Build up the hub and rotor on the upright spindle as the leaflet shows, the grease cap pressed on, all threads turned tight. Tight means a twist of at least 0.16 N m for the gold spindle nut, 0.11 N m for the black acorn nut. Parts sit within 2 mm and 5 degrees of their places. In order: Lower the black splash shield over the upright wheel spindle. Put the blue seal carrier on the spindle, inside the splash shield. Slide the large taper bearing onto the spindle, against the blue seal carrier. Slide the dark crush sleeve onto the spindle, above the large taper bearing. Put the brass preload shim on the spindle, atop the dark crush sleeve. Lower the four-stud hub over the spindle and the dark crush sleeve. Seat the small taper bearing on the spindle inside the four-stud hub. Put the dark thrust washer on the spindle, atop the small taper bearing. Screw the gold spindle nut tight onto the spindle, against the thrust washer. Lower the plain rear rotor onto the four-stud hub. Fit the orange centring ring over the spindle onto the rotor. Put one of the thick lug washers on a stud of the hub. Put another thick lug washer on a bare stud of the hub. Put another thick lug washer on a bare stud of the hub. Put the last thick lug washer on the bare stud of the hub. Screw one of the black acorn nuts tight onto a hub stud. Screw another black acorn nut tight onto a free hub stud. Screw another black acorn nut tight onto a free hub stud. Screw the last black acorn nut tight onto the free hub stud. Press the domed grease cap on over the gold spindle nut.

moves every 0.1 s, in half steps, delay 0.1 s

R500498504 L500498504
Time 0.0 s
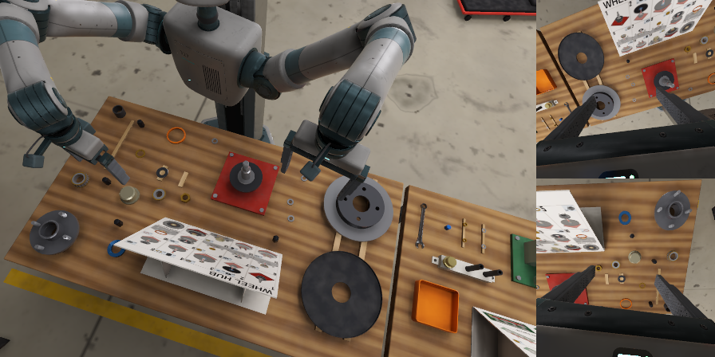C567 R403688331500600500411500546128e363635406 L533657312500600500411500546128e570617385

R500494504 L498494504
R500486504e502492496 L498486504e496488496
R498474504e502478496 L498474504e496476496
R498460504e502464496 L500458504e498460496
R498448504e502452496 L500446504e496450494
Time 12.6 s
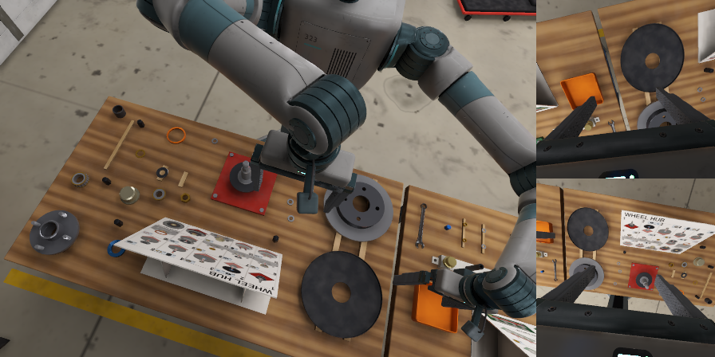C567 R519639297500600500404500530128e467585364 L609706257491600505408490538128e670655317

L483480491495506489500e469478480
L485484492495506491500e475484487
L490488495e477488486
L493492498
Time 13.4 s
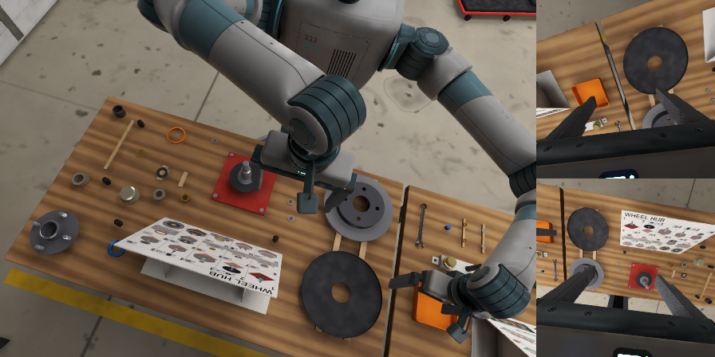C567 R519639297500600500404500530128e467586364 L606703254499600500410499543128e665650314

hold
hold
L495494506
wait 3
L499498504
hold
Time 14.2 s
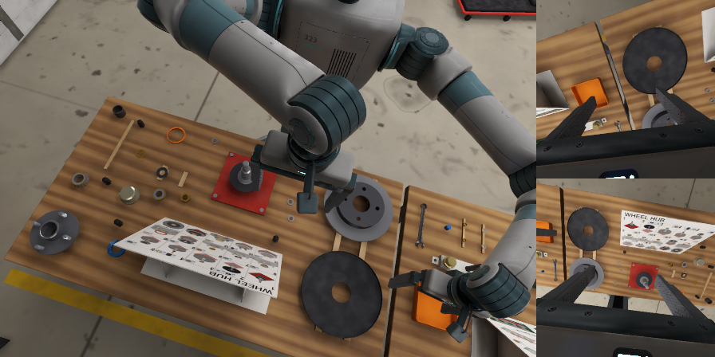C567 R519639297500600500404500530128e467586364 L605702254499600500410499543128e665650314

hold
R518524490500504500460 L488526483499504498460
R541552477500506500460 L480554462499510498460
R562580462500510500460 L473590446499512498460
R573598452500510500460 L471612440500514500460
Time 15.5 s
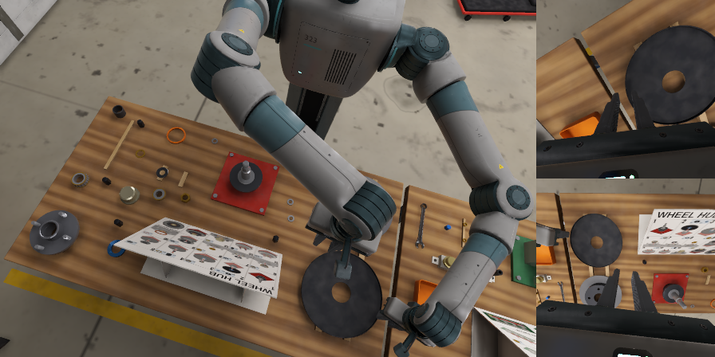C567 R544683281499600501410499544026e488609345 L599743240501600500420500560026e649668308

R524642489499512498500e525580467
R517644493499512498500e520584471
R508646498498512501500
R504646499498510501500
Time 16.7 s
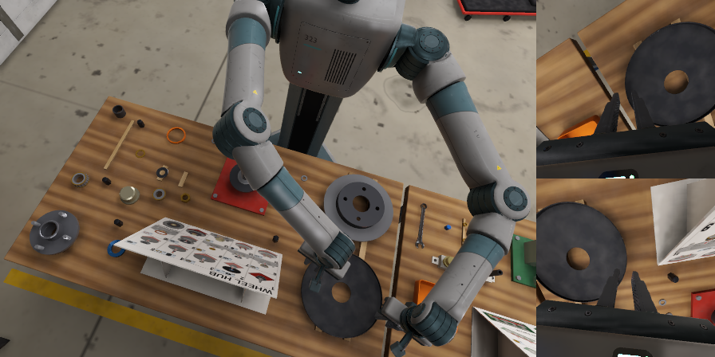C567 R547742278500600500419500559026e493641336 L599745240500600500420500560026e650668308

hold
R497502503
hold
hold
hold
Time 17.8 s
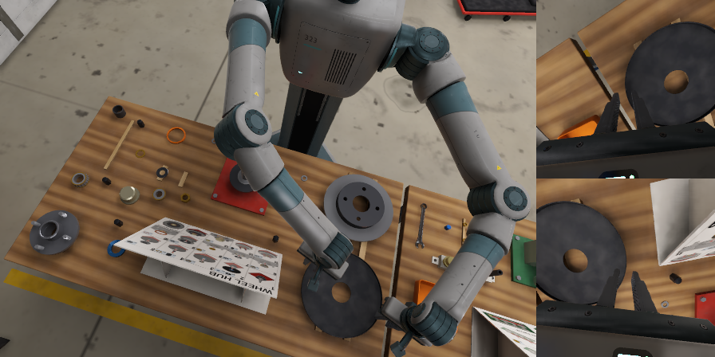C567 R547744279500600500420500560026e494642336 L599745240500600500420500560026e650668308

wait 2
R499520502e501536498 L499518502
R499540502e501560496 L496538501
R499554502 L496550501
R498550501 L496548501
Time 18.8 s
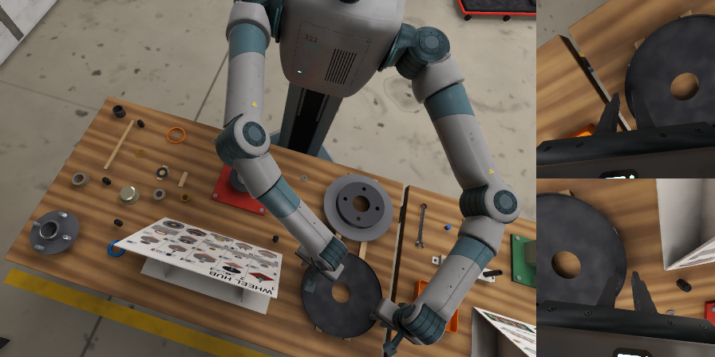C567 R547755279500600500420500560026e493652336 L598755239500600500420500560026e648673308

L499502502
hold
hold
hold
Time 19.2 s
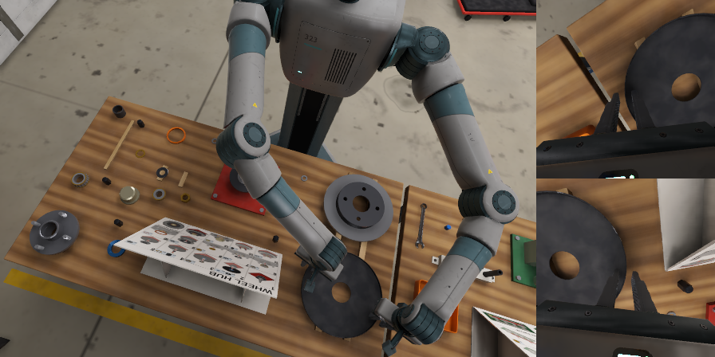C567 R547756279500600500420500560026e494653336 L598756239500600500420500560026e647674308

hold
hold
R499498502499500498474 L499496502500500500474
hold
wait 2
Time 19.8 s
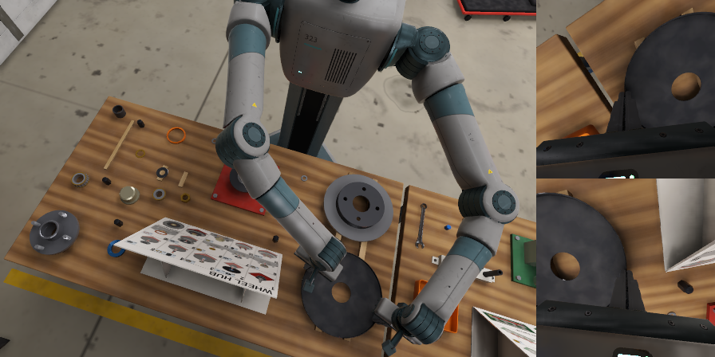C567 R547756278500600500421500561002e493653336 L598756240500600500421500561002e647674309

R500484506 L498482501
R500460506 L498458501
R499424504500496500500 L499422502498496501500
R497390505500492500500 L500388506498492501500
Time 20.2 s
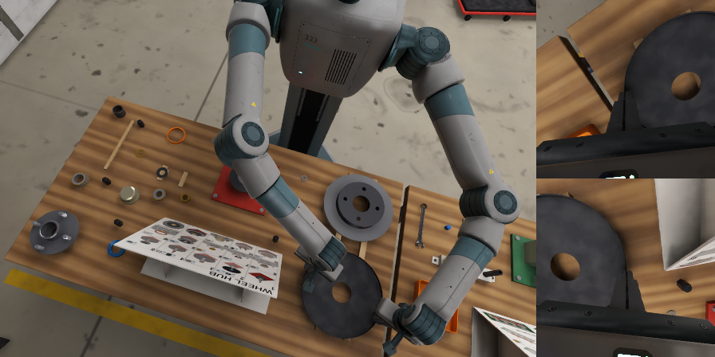C567 R547752278500600500421500561002e492650336 L598752239500600500421500561002e648672308

R492366507500490500500 L498364515498490501500
R485354511502488499500 L492350523498488501500e520432498
R472354523502486499500e461406516 L482348537500488500500
R457358538502486499500 L468354552500488500500
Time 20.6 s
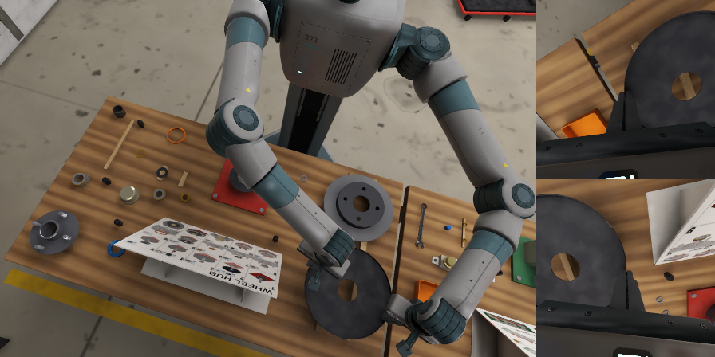C567 R545731279500600499419500558002e488636337 L598731242500600500418500558002e652662309

R442374557502486499500 L453368571500486500500
R427392577502488499500 L438388590498488501500
R415418593502486499500 L426412606498486501500
R406442602502486499500 L415438618498488501500
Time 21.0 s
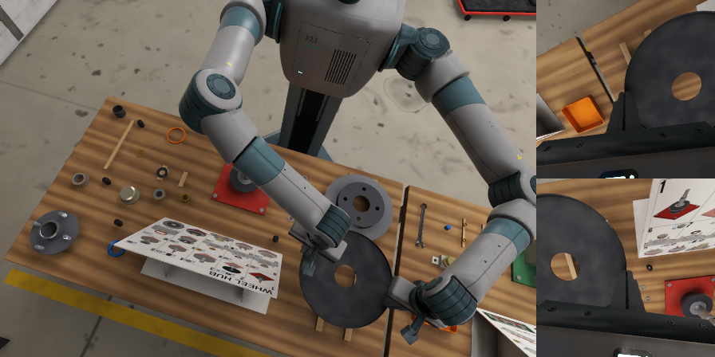C567 R537715286500600499416500554002e478623341 L591715252500600500416500554002e654656309

R399466608502486499500e381454555 L410460624500488500500e486488494
R397482613504486499500e382464559 L408480629500488500500
R397494613504486499500 L406490629500488500500
R397498615504486499500 L406496631500486500500
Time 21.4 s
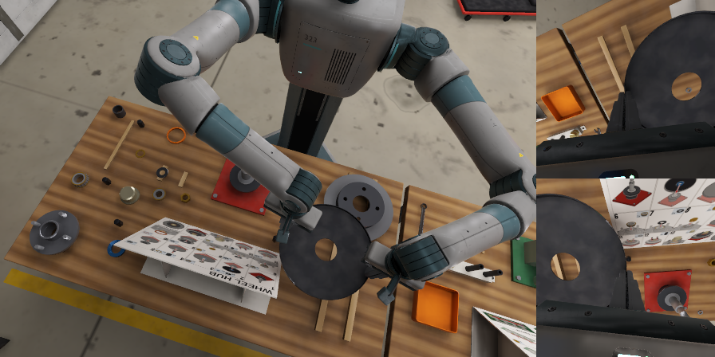C567 R519710304500600498413501549002e454612353 L576710274501600500413501549002e652654308

R397500615504486501500 L406498631498486501500
R395502616504486501500e391490575 L404500632499488502500
R397502615504486501500e395494580 L404500632499488502500
R397502615504486499500e395498588 L406500631499488502500
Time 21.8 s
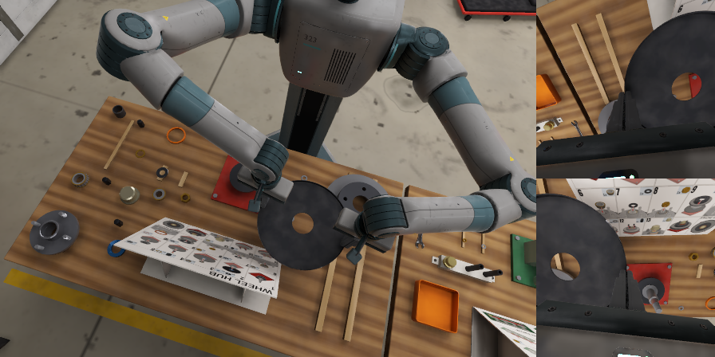C567 R505710319500600498411501545002e441610361 L563710291501600500410501544002e647655306

R397502615504488499500e395504595 L406500631498488501500
R397502613504486499500e397510601 L406500629498488501500
R397504613504488501500e401514606 L406502629498488501500
R398504613504486501500e403520613 L406502629498486501500
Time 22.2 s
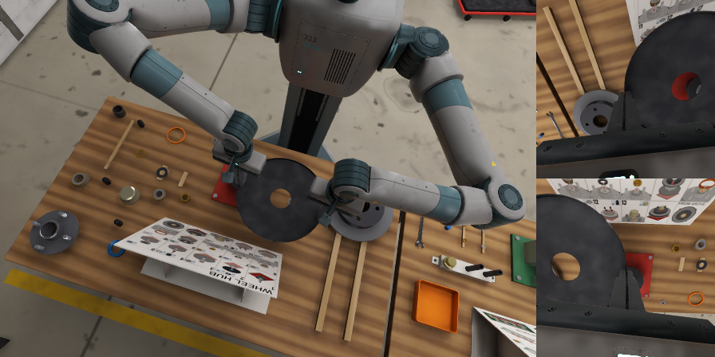C567 R487711338500600499408501539002e420610381 L547711314501600500408500539002e629656301

R398506613502486501500e409526620 L406504629498486501500
R400506612502486501500e411536627 L408504629498488501500
R408508603502486501500e411560627 L413506621498488501500
R419512592504486501500e424568615 L426510608498488501500
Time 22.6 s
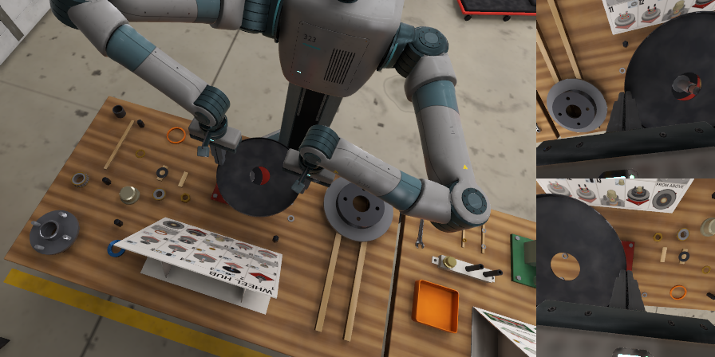C567 R473712353500600498406501535002e409613396 L534712331501600500406501535002e614656300

R441516568e447556585 L445516582498488501500
R465520542 L469520549
R487528519 L488528522
R500536506 L500536506
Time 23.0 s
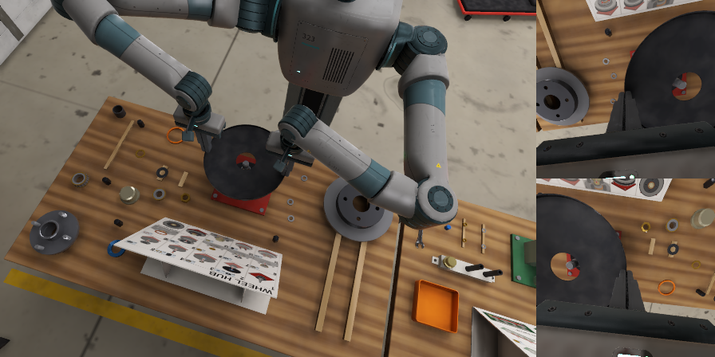C567 R463715363500600499405501531002e399621412 L525715344501600501405501531002e598658301

R503550503 L502548499
R503562503502496499500e492552481 L502560499
R501572504e490564482 L500570500
R501578504 L500578500
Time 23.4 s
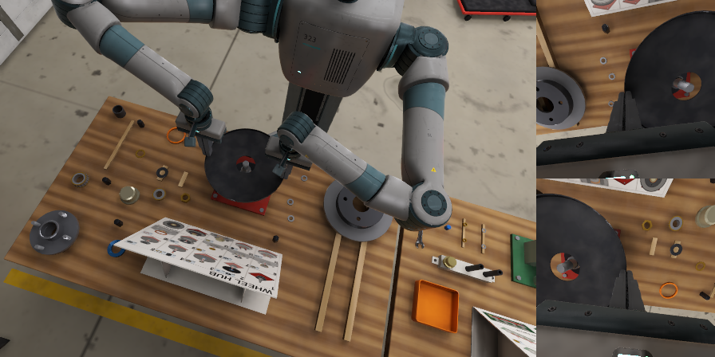C567 R463724363500600499405500531002e398629410 L525724345501600501405501531002e597664302

R503578503 L501578498
R504574501 L503574497
R504562501 L505562496
R505548503 L504548499
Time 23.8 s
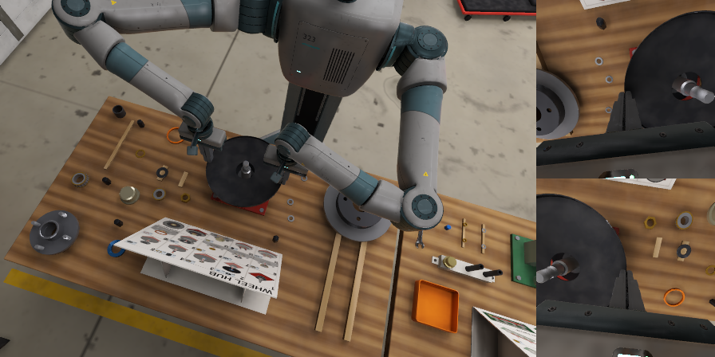C567 R463736363500600499405500531002e397637407 L525736345501600501405501531002e598673303

R503534503 L503532497
R503522503 L501520498
R502514501 L501512498
Re502512493
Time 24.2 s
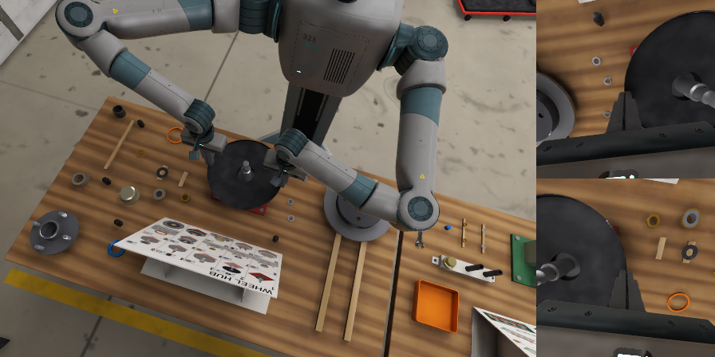C567 R463741364500600499405501531002e397640406 L525741345501600501405501531002e599675304

L503500497
hold
hold
hold
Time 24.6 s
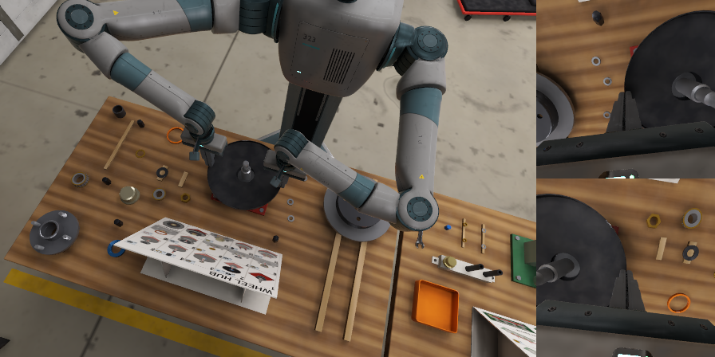C567 R463741363500600499405501531002e397642406 L525741345501600501405501531002e599676304

R506498500 L505496494
R508500498 L506498492
R508506498 L506504492
R506514498 L504512493
R504518501 L503516495
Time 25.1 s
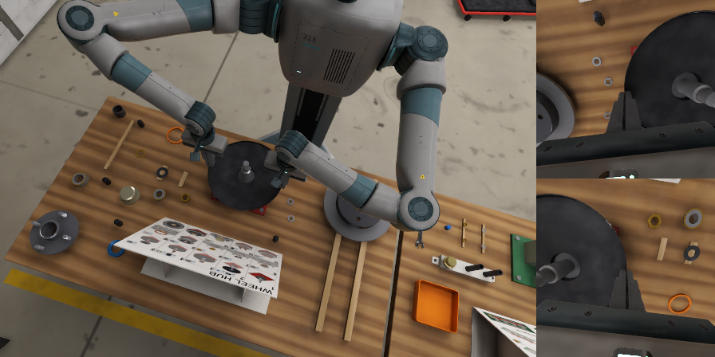C567 R464742363500600499405501531002e397642406 L525742344501600501405501531002e599676304

R502518501 L503516497
L503510497
hold
L503500497
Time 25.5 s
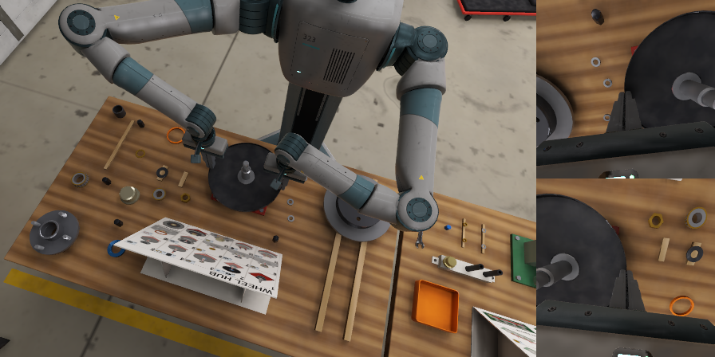C567 R464745363500600499405501531002e398644405 L525745344501600501405501531002e600678304

hold
hold
R502500501502496501518 L503498497498496501518
hold
L502498499
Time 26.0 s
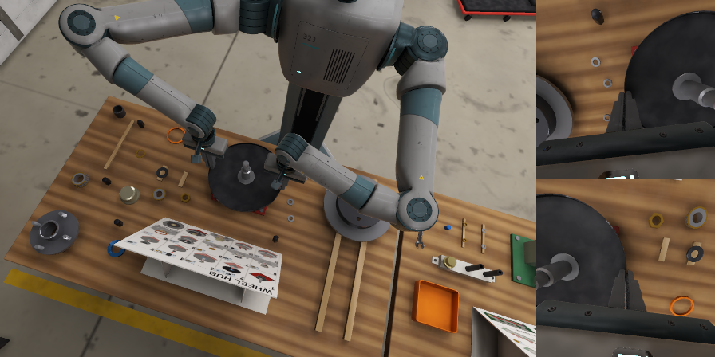C567 R464745363500600499405500530019e398644405 L525745344501600501405501530014e600678304

hold
R502488499 L502488501498500501500
R501468502 L504468501e498474494
R497444503 L508444500
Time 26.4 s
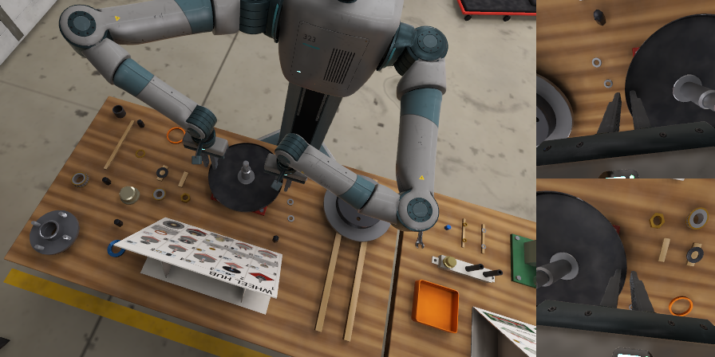C567 R464744363500600500404500529020e398643404 L525744344501600500404501529020e600677304

R489422505 L516422497
R480406508 L525408494
R470398511e486452563 L536398493
R472412513e487460558 L535400491
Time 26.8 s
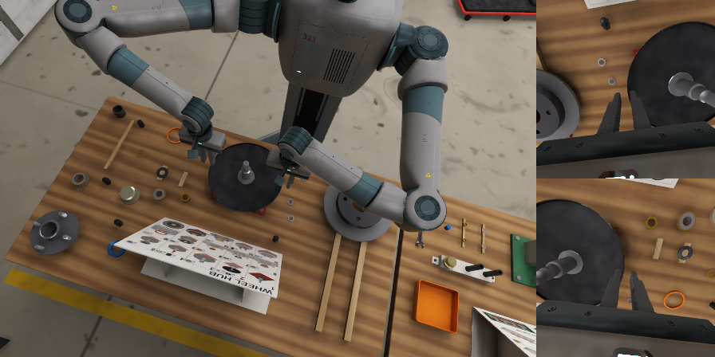C567 R462735363500600500404500529020e397638409 L527735343500600499404500529020e601671302

R481442508e491474538 L528406496
Re496486516 L514418498
L508432500
R501496502 L504450499
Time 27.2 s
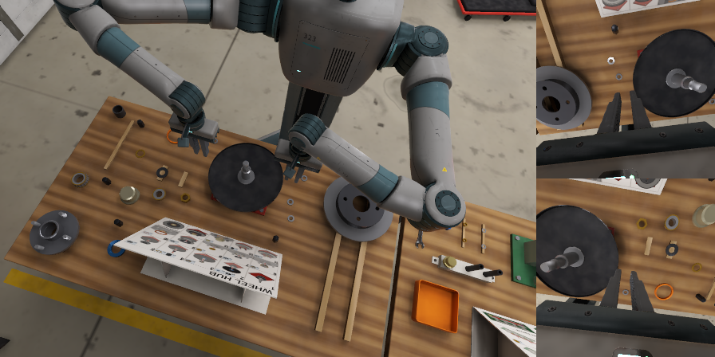C567 R458724365500600500404500529020e395633417 L531718342500600499404500529020e604659301

R501498502500500500500 L502468501
hold
hold
hold
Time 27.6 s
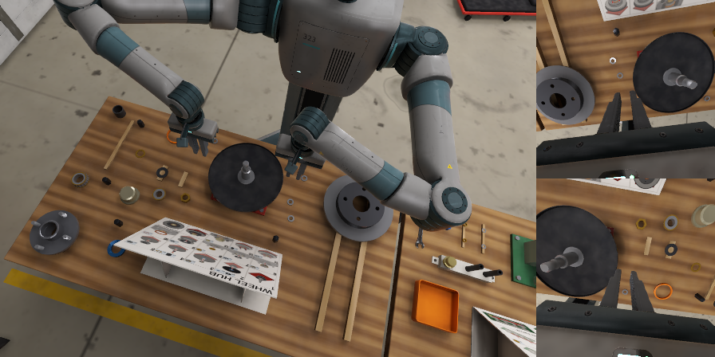C567 R458724365500600500404500529020e395633417 L531714342500600500404501529020e604656300

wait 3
R504498501 L504500501
R506498500 L508500500
hold
R506498500 L506500500
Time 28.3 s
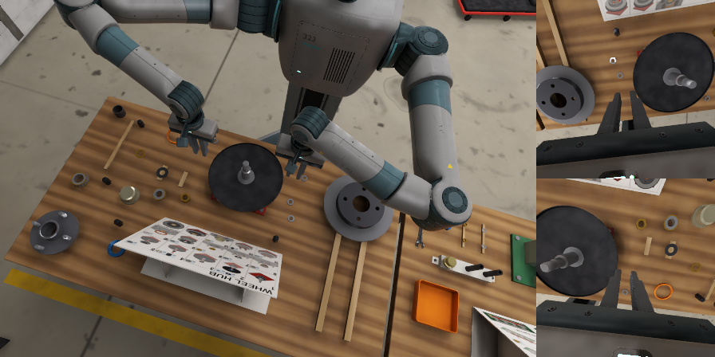C567 R458724365500600500404500529020e395633417 L531714342501600500404501529020e604656300

hold
hold
hold
B500499500
B502491500
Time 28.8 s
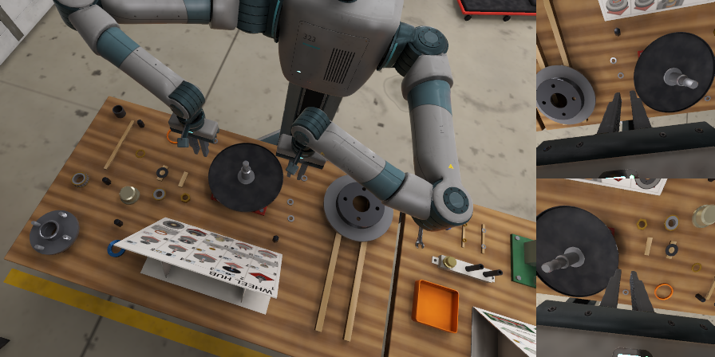C567 R458724364500600500404500529020e395633416 L532714341501600500404501529020e605657300

B506477500
B510463501
B513452501
B514446500
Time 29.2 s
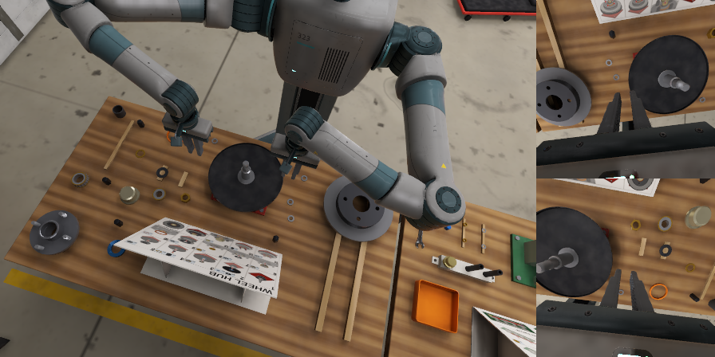C567 R451723365499600500404499529020e387633416 L525714342500600500404500529020e596657301

B514446500
B512452501
B510463501
B506477500
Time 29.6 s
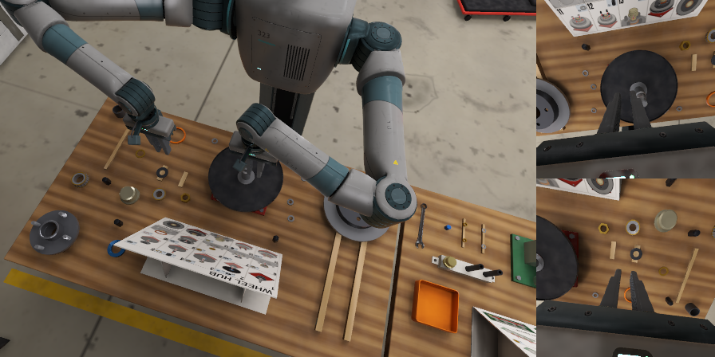C567 R423724366501600500404501529020e360633417 L497714343501600500404501529020e570657302

B502491500
hold
hold
R501498502
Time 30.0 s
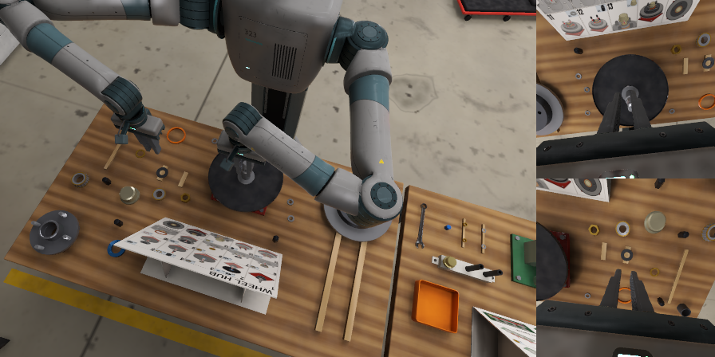C567 R421724366500600500404500529020e358633417 L495714343500600500404500529020e568657302

hold
hold
hold
hold
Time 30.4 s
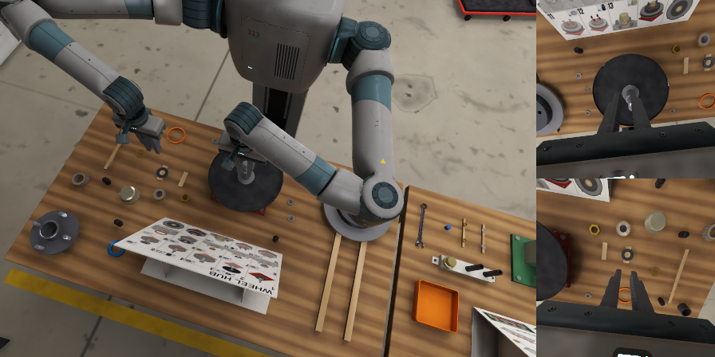C567 R420724366500600500404500529020e357633418 L494714343501600500404501529020e567657302

hold
hold
hold
hold
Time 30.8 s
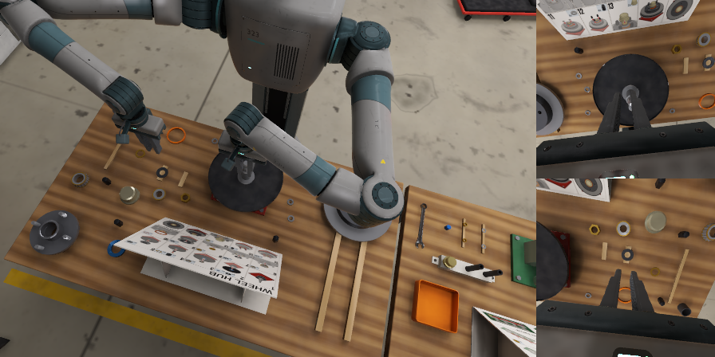C567 R421724366500600500404500529020e357633418 L494714343500600500404501529020e567657302

R488498468500510500540 L525498480
R476500434500520500540 L552498457
R461500399500528500540 L578498435
R455500378500530500500e520494442 L593500422
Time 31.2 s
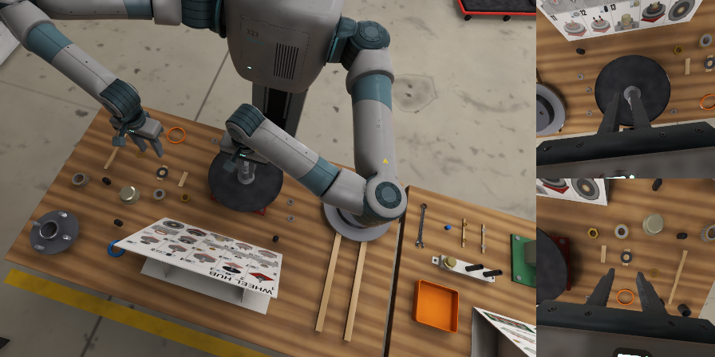C567 R419724362500600500405500533060e358633416 L496714341501600499404501529020e571657302

R449500367498532501500e526490434 L600500416
R444500364499532502500 L601498413
R443500365499532502500 L601498413500500500500
R444500364498532501500 L602498415
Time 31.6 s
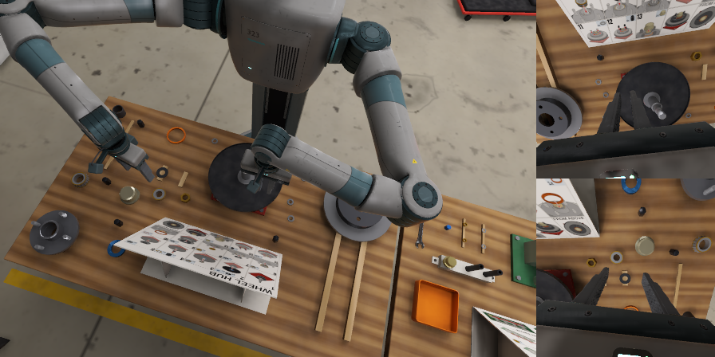C567 R410724340500600501413500550072e362632404 L513714326500600500404500529020e596657304

R444502364498532501500 L595498421
R444508364498532501500e544512411 L585498428
R445518366499532502500 L568498442
R446532368499532502500 L555498454
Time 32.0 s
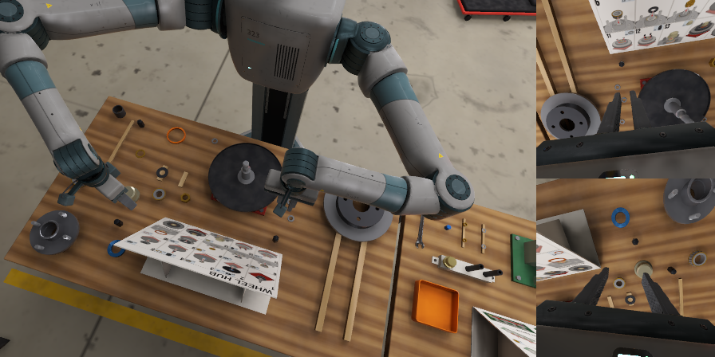C567 R402725321501600501422500562072e366633395 L525714315500600500404500529020e609657308

R448554378497532503500 L536500473
R454574391496532501500
R464592415496532501500 L507498496
R473598439498532501500
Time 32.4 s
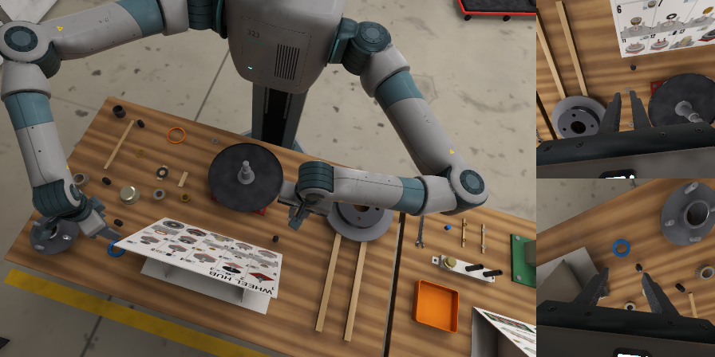C567 R394732301501600501434500575072e374639381 L532714309500600500404500529020e616657311

R485592465499532502500
R492576481499530502500 L501498504
R498550494499522502500e517530480
Re511514488
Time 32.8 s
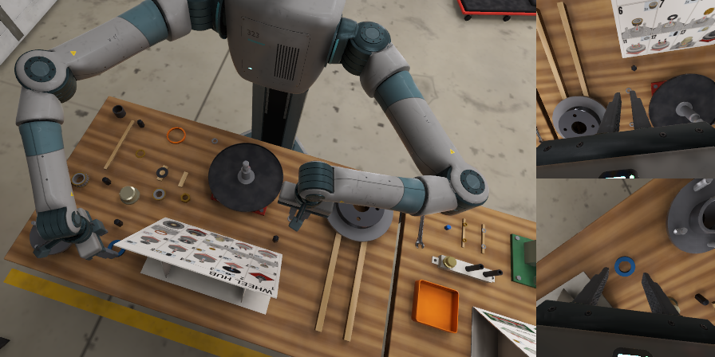C567 R390747293500600501448499585072e380649373 L532714308500600500404500529020e617657311

R501508502498506501500
R501502502
hold
hold
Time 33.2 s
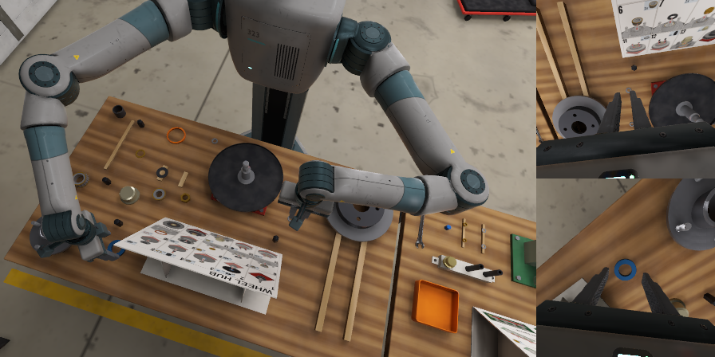C567 R390750293500600500453500588072e381650372 L533714309500600500404500529020e617657311

hold
hold
hold
R499498504 L499498502
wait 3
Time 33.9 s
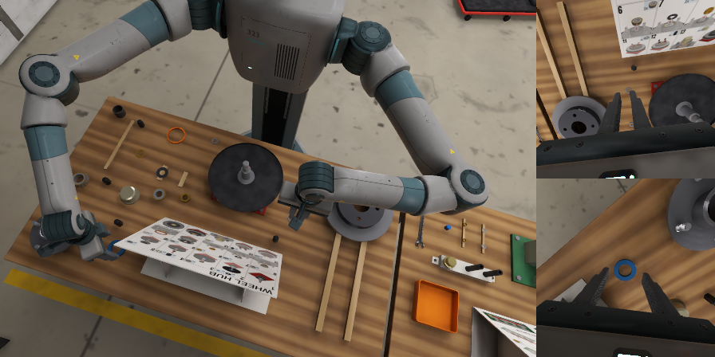C567 R390750293500600500453500588072e380650372 L532714309500600500404500529020e616657311

hold
R503518503
R505538503
R505550503
R505548503
